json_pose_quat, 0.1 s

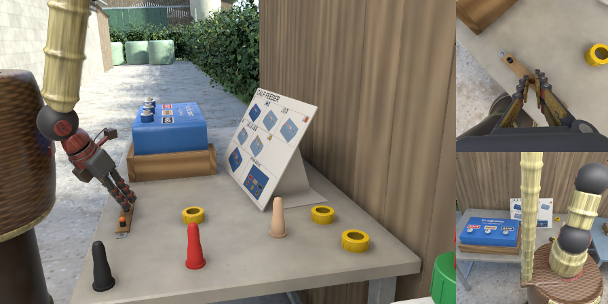R 349 4 802, 40 33 -86, 63 -78 -1, 13. Camera 381 -933 1197, 25 92 -29, 96 -27 -4
{"arm": {"position": [0.349, 0.004, 0.802], "rotation": [0.093, -0.908, -0.321, -0.252], "gripper": 0.013}}

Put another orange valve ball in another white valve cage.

{"arm": {"position": [0.349, 0.004, 0.807], "gripper": 0.009}}
